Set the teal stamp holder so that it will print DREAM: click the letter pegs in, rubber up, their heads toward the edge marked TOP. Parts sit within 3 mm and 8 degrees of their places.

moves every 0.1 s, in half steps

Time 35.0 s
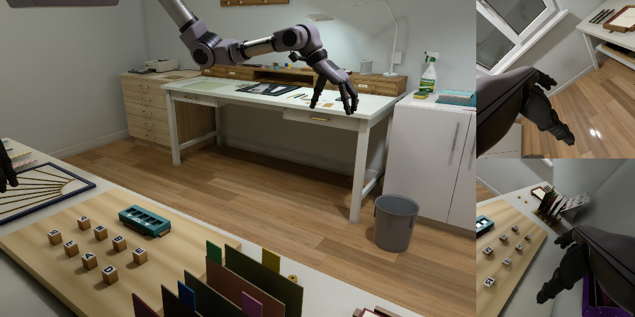C523 R383566404500600500579500439096t515488623i526605624m505606625r484606622l460602603e288500442 L566566509500600500421500561096t515512623i526395624m505394625r484394622l460398603e474527557

hold
B500503500
B499512500
B498524500
B498536500
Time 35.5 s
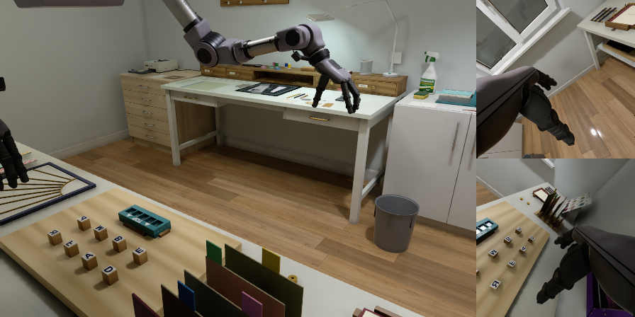C523 R387566409500600500579500439096t515488623i526605624m505606625r484606622l460602603e290500447 L570566515500600500421500561096t515512623i526395624m505394625r484394622l460398603e477527561

B497546500
B496554500
B496559500
B496563500
B496565500
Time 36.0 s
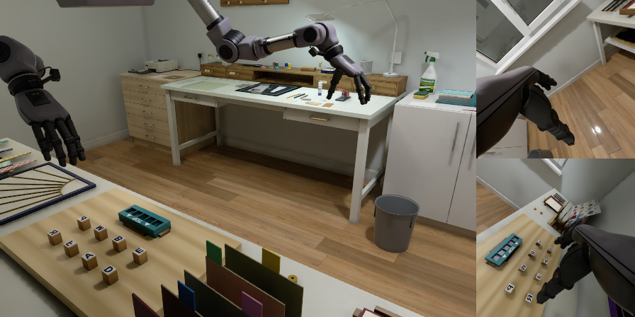C523 R405566435500600500579500439096t515488623i526605624m505606625r484606622l460602603e307500471 L588566541500600500421500561096t515512623i526395624m505394625r484394622l460398603e493527586

B496564501
B496560501
B496553500
B497547500
B497537500
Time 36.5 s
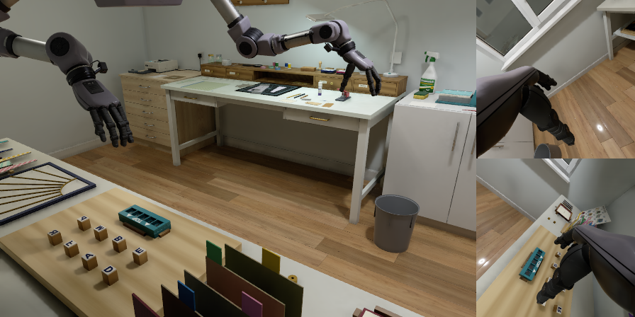C523 R422566461500600500579500439096t515488623i526605624m505606625r484606622l460602603e325500497 L605566567500600500421500561096t515512623i526395624m505394625r484394622l460398603e511527612

B498526500
B499514500
hold
hold
hold
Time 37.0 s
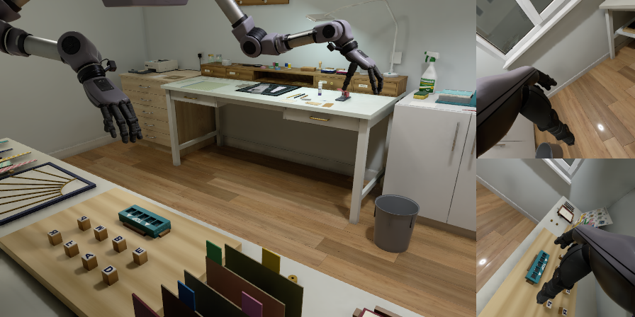C523 R424566465500600500579500439096t515488623i526605624m505606625r484606622l460602603e329500504 L607566571500600500421500561096t515512623i526395624m505394625r484394622l460398603e515527618

hold
hold
hold
R500504500e500504500 L500504500
R500516500e500516500 L500516500e500516500
R500532500e500534502 L500532500e500532500
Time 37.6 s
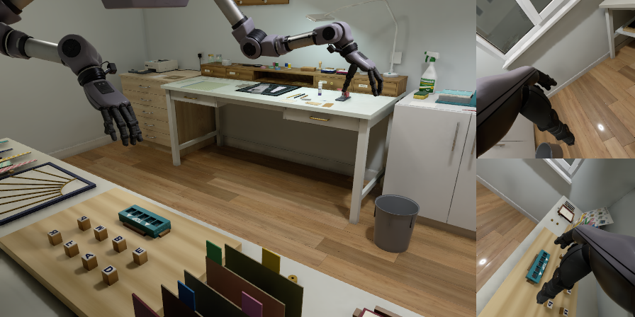C523 R424569465500600500579500439096t515488623i526605624m505606625r484606622l460602603e329502504 L607569571500600500421500561096t515512623i526395624m505394625r484394622l460398603e515529618

R500544500e502548508 L500544500e500542500
R500548500e504552510 L500548500e500544500
R500542500e500542500 L500542500e500542500
R500526500e496522486 L500526500e502534502
Re496506488
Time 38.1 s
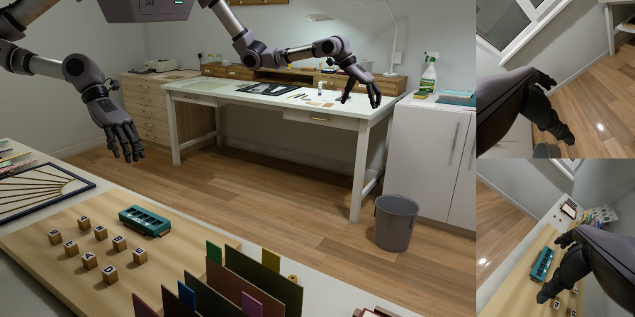C523 R424579465500600500579500439096t515488623i526605624m505606625r484606622l460602603e329513504 L607579571500600500421500561096t515512623i526395624m505394625r484394622l460398603e515540618

hold
hold
hold
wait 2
Rr500497501
Rr502477499l503488505
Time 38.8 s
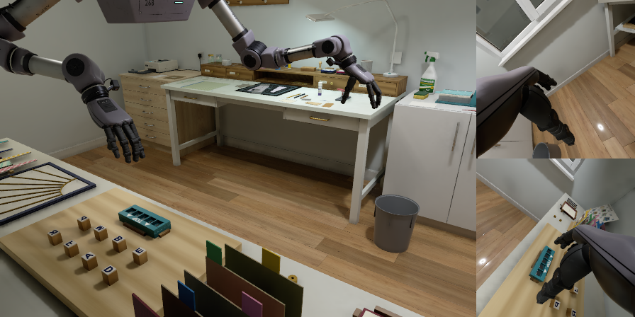C523 R424579465500600500579500439096t515488623i526605624m505606625r484604622l460602603e329512504 L607579571500600500421500561096t515512623i526395624m505394625r484394622l460398603e515540618

Rr505443480l509458503
Rr504440455l513438480
Rr502461449l509451456
Rl504478455
hold
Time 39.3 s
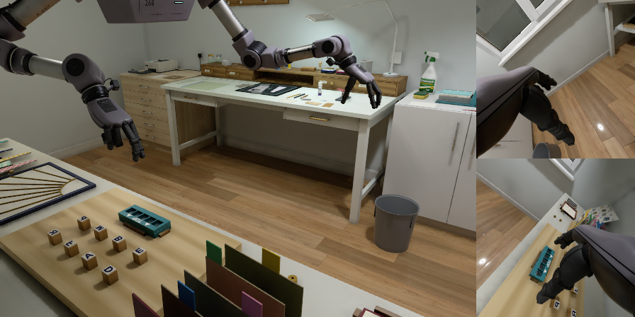C523 R424579465500600500579500439096t515488623i526605624m505606625r489540570l473537564e329512504 L607579571500600500421500561096t515512623i526395624m505394625r484394622l460398603e515540618

Rr500500495
R498502498500502500500t500502501i500498501m500498500r500501497l500500497
R492506492500510500500t500506501i499495501m500494500
R484510486500518500500t500509501i499491501m500491500r500500499
R476514478500526500500t500510501i499490500m500489500
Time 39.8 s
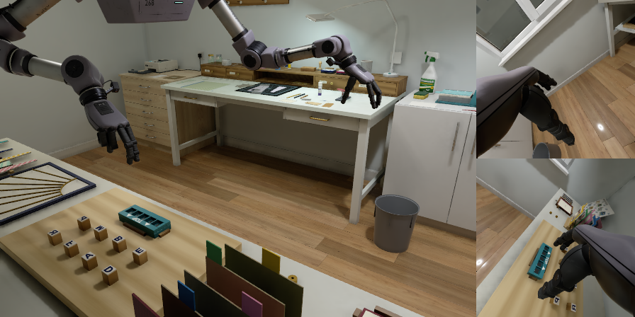C523 R422580463500600500573500432088t515495624i525598626m505599625r489540566l473537559e329512504 L607579571500600500421500561096t515512623i526395624m505394625r484394622l460398603e515540618

R468518472500534500500t500510500i499490500m500489500
R466520468500538500500t500511500i499490500m500489500
R464522466500540500500t500511500i499490500m500489500
R464522466500542500500t500511500i499489500m500489500
R464522466498542500500t500511500i499489500m500489500
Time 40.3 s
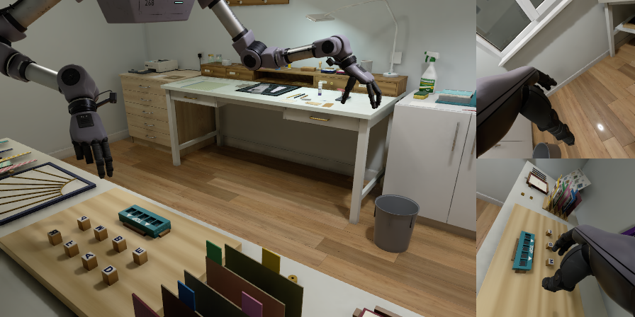C523 R413586454501600501543500410055t515511624i524581626m505582625r489540566l473537559e329513505 L607579571500600500421500561096t515512623i526395624m505394625r484394622l460398603e515540618

R464520468498540500500t500511500i499490500m500489500
R462520468500540502500t500506499i500497499m500496499r500500499
R464520466500540502500t500498500i500499500m500499500r500500499
R464522466500540500500t500499500i500498500m500499500r500501500
R464522468500540500500t500502500r500500501
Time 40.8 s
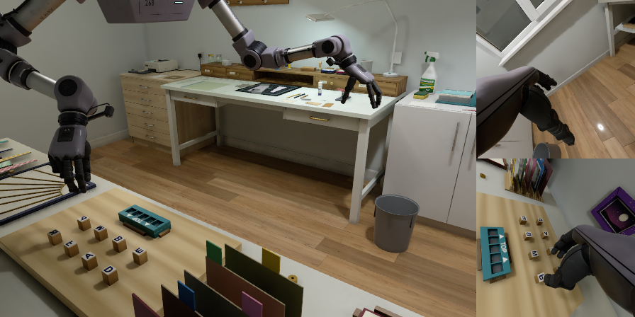C523 R403592444501600500506500400043t515517624i523574625m505575625r489540566l473537559e331517506 L607579571500600500421500561096t515512623i526395624m505394625r484394622l460398603e515540618

R464520466498540502500t501518497i499492499m500492498r500500499l500500499
R466522468498540502500t499500500i500499500m500500501r500499500
R466522468500540500500t500499500i500501500m500501500l500500501
R464524468500540500500m500503501r500500501l500500501
R466524468500540500500
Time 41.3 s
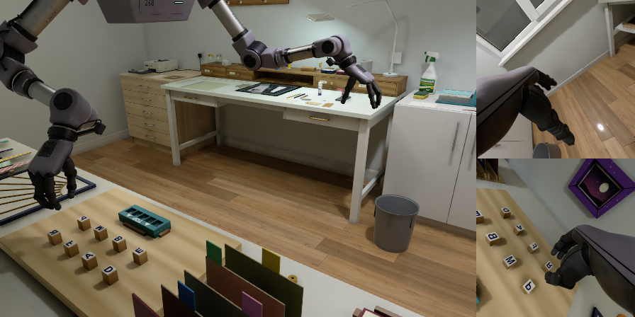C523 R393598435500600500468500405037t515521624i523573625m505573625r489540566l473537560e336523504 L607579571500600500421500561096t515512623i526395624m505394625r484394622l460398603e515540618

R468530470500540500500
R472532472500538502500
R480532482500532502500
R488528490500524502500
R494520496500516500500
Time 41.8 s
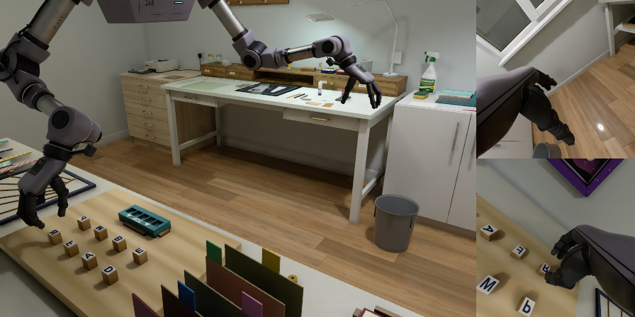C523 R387606430500600501442501419037t515521624i523573625m505573625r489540566l473537560e345531504 L607579571500600500421500561096t515512623i526395624m505394625r484394622l460398603e515540618

R498512500498510500500
hold
hold
hold
hold
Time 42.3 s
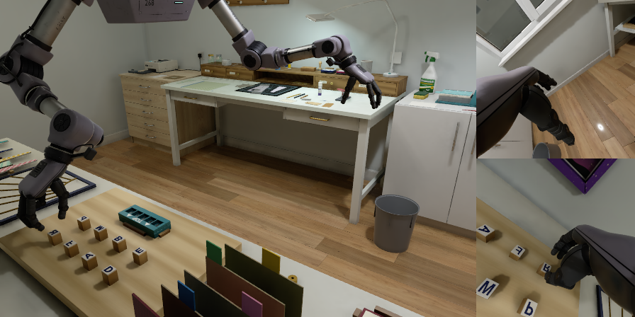C523 R387607430500600500439500421037t515521624i523573625m505573625r489540566l473537560e346533505 L607579571500600500421500561096t515512623i526395624m505394625r484394622l460398603e515540618

R500510500t500501501i500498500m500498500
R500522500t500502500r500500499
R500528500t500507499i500496499m500496499r500500497l500500498
R500528500t500502500i500498500m500498500r500500499l500501500
R500526500t500501500m500499500r500500501l500501500
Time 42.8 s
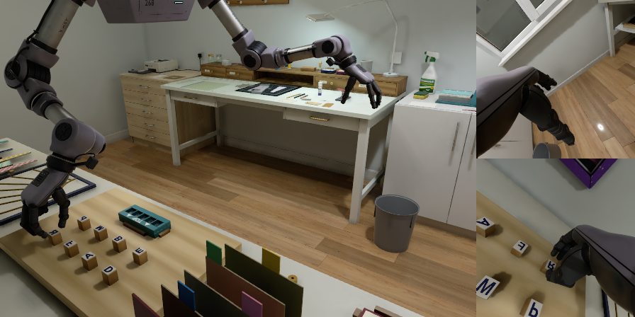C523 R387613430500600500439500421030t515525624i522569625m505570625r489540565l473538559e350536507 L607579571500600500421500561096t515512623i526395624m505394625r484394622l460398603e515540618

R500522500t500504500i500498500m500498500r500501500l500500499
R500516500t500501500r500500501l500499500
R500510500t500503500i500496500m500495500
R500504500t500503500l500500501
Ri500497500m500496500
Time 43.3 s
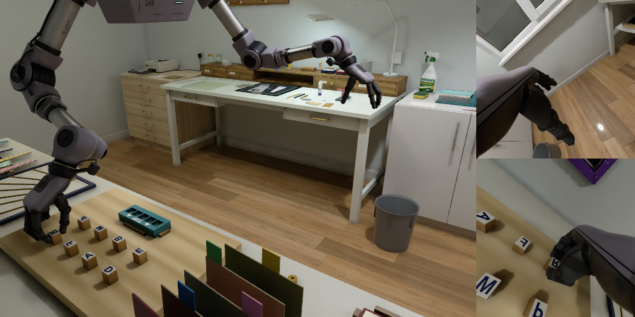C523 R387617430500600500439500421022t515529624i522566625m505565625r489540566l473537559e352539509 L607579571500600500421500561096t515512623i526395624m505394625r484394622l460398603e515540618

Rt500503500i500496500m500495500
Rt500503500i500496500
R500496500t500498500i500496500m500501500
R500480500t500503499i500500499m500499499
R502462502500496500500t500508498i500499499m500497498r500500498l500500498
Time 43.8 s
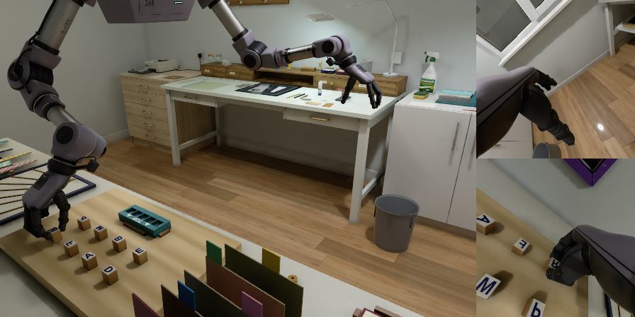C523 R387614430500600499440500420020t515528624i522563625m505563625r489540566l473538559e351538508 L607579571500600500421500561096t515512623i526395624m505394625r484394622l460398603e515540618

R506456504502474500500t501513497i500497499m500494498r500500497
R514458506504448502500t501511497l500500497
R524466512504432502500i500495499r500500497
R532474516504424502500t501509498i500494499r500500497l500500498
R538482518504420502500m500494498l500500498
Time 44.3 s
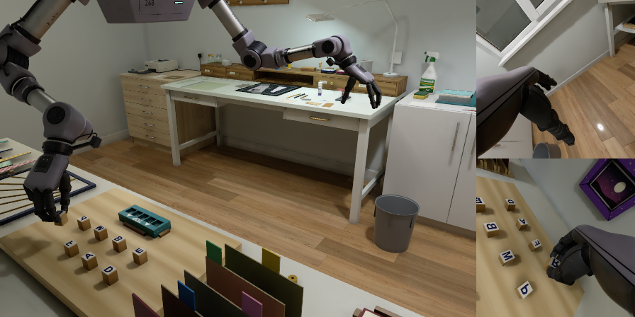C523 R393604433497600502491502400018t515530624i522563625m505563625r489540561l473538556e338525505 L607579571500600500421500561096t515512623i526395624m505394625r484394622l460398603e515540618

R540488520504418502500r500500497l500500498
R540494520504422502500
R542498522502420502500t501510497m500495498r500501497l500501498
R542500522502418504500
R542500522502420504500
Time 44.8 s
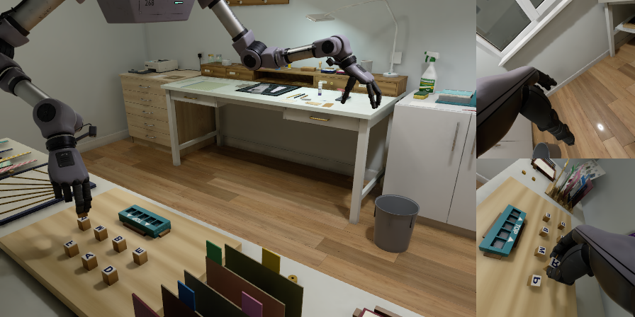C523 R404603439492600501562506422018t515530624i522563625m505562625r488541557l473539553e333517500 L607579571500600500421500561096t515512623i526395624m505394625r484394622l460398603e515540618

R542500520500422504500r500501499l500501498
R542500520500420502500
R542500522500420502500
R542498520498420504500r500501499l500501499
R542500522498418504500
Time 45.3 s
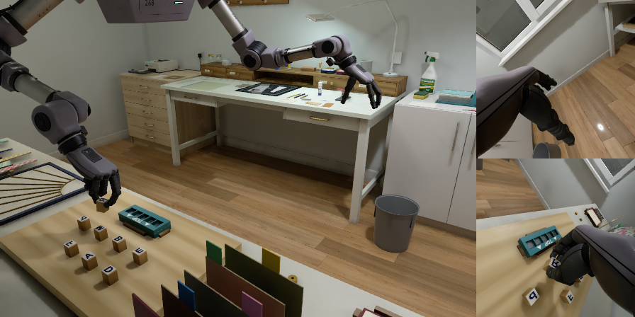C523 R415603445490599492599508485018t515530624i522563625m505562625r488542556l472540551e336515492 L607579571500600500421500561096t515512623i526395624m505394625r484394622l460398603e515540618

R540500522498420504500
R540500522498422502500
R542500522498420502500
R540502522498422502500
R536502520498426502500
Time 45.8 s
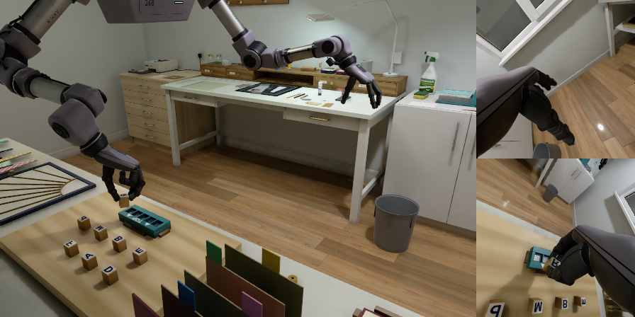C523 R426603451498599483582511555018t515530624i522563625m505562625r488543556l472540550e346525489 L607579571500600500421500561096t515512623i526395624m505394625r484394622l460398603e515540618

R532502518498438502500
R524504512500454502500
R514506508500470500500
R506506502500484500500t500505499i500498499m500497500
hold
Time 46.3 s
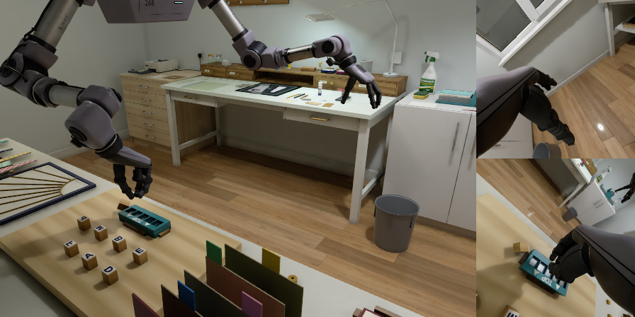C523 R431604453503598482560512579002t516540621i521558624m505557623r488543556l472540550e357534491 L607579571500600500421500561096t515512623i526395624m505394625r484394622l460398603e515540618

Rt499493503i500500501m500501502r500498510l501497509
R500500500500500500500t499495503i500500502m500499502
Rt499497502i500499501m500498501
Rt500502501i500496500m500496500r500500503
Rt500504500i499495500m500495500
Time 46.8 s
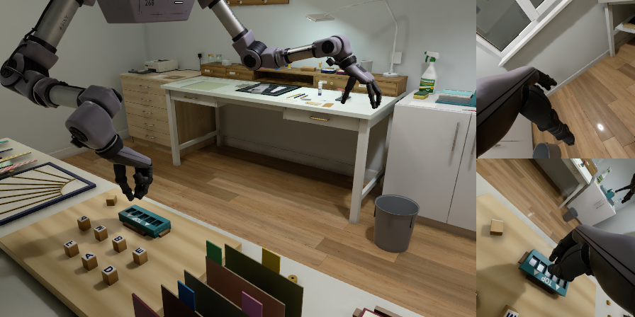C523 R431604453503598482560512579003t515537624i521556625m505554625r489540566l473537559e358535491 L607579571500600500421500561096t515512623i526395624m505394625r484394622l460398603e515540618

Rt500504500i500495500m500496500
R498496502t500497500i500504500m500506500
R494482506t500492500i501509500m500511500
R484472514502506500500t500489500i501513500m500513500
R464478532506528500500t500488500i501512500m500512500
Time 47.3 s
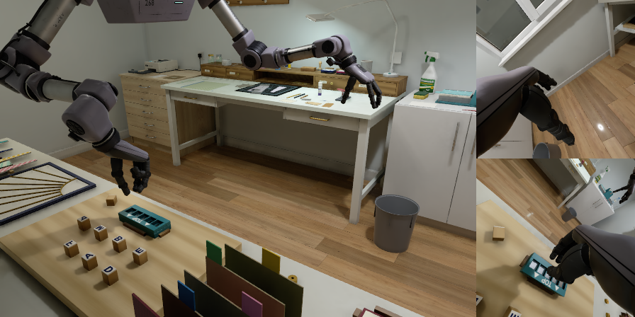C523 R428600455502598483564512576018t515531624i522563625m505563625r489540566l473537559e353531489 L607579571500600500421500561096t515512623i526395624m505394625r484394622l460398603e515540618

R446490550510548500500t500489500i501511500m500511500
R436500562512562500500
R434508566514570498500
R434516566514572494500m500501500
R442524558512566492500
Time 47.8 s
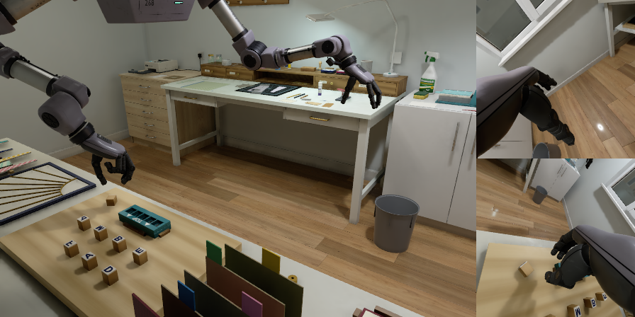C523 R411602472497600495596504527036t515522624i523572625m505573625r489540566l473537559e331506490 L607579571500600500421500561096t515512623i526395624m505394625r484394622l460398603e515540618

R458534542510556492500
R474542524506542494500
R490542508502522496500
R498542502
R502540500
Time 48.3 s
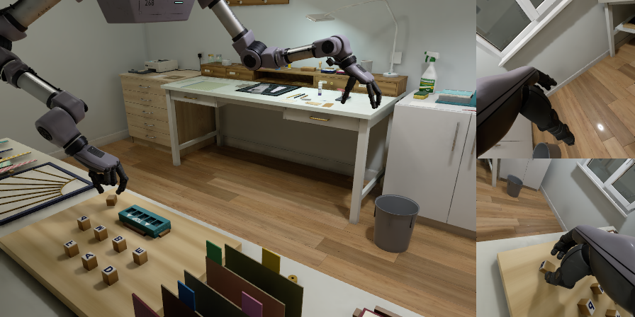C523 R406613477501600500600499502036t515521624i523572625m505573625r489540566l473537559e328513507 L607579571500600500421500561096t515512623i526395624m505394625r484394622l460398603e515540618

R502534500
R500524500
R500518500
R500512500
R500506500t500502500i500497500m500498500
